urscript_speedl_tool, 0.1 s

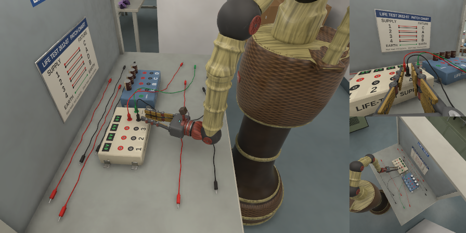R -113 633 682, -91 6 41, 41 0 91, 22. Base. Camera 730, 0 68 73, 100 0 0

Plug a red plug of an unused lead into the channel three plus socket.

speedl(in_tool([0.067, 0.010, -0.080, -0.31, -0.37, 0.36]), a=5)
rq_move(213)
set_base([0.000, 0.000, 0.00])
